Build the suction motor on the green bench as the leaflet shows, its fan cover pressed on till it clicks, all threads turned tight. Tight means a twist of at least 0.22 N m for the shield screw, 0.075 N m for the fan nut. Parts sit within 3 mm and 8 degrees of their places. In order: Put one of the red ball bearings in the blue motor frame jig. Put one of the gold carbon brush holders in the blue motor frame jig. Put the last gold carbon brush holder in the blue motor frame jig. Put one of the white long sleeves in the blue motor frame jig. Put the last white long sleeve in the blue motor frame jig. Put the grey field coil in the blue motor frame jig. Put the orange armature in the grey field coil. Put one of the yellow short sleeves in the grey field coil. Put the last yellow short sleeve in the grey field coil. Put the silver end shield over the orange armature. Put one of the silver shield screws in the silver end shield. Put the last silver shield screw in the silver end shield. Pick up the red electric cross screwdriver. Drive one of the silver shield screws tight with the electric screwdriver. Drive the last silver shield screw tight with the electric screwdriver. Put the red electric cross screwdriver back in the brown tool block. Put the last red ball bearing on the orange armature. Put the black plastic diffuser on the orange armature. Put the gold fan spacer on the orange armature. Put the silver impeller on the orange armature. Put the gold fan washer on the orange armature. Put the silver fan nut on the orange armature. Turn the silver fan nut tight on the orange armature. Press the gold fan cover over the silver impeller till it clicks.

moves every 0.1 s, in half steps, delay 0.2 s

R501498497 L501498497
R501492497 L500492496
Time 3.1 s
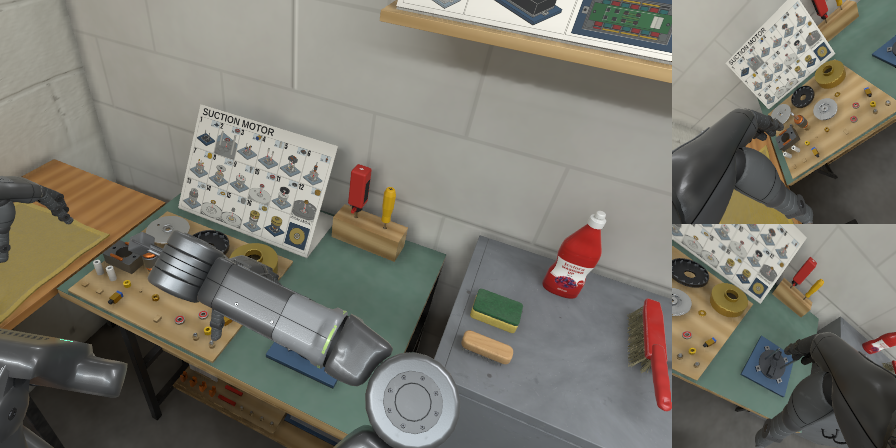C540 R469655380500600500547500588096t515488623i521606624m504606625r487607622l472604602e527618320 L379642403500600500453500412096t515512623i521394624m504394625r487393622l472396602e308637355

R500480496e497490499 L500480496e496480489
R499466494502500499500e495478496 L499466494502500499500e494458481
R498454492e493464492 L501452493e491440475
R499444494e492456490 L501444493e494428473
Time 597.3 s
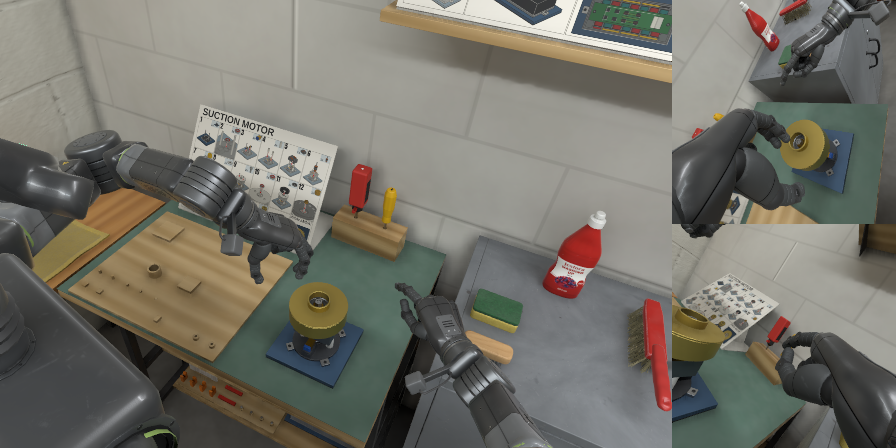C540 R546681399476576560484436575000t533578595i529610621m506540564r490537558l478537555e555620288 L483652398499600502406500466055t515488625i524419626m506418626r490459566l479461560e399624435

hold
hold
hold
hold
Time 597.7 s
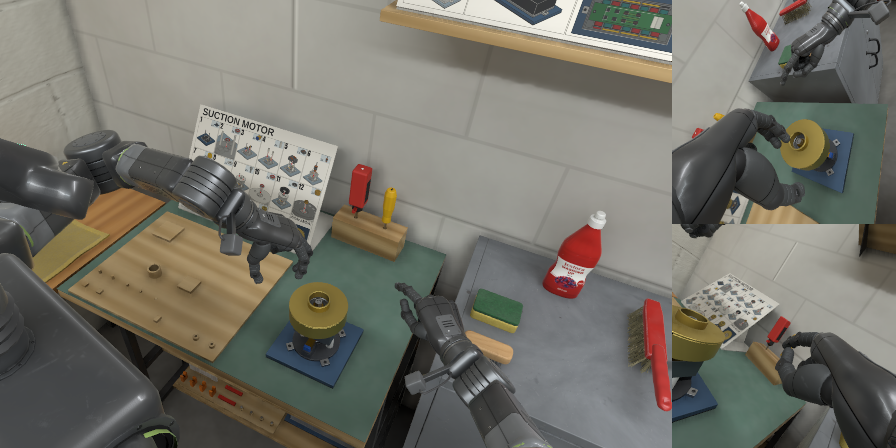C540 R546681399476576560484436575000t533578595i529610621m506540564r490537558l478537555e555620288 L483652398499600502406500467055t515488625i524419626m506418626r490459566l479461560e398624435

hold
hold
hold
hold
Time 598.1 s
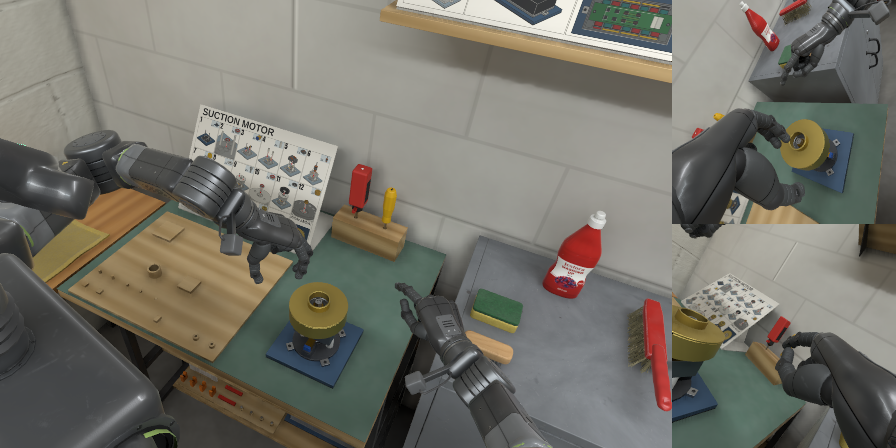C540 R546681399476576560484436575000t533578595i529610621m506540564r490537558l478537555e555620288 L483652398499600502406499467055t515488625i524419626m506418626r490459566l479461560e398624435

hold
hold
hold
hold
hold
L497498499
done
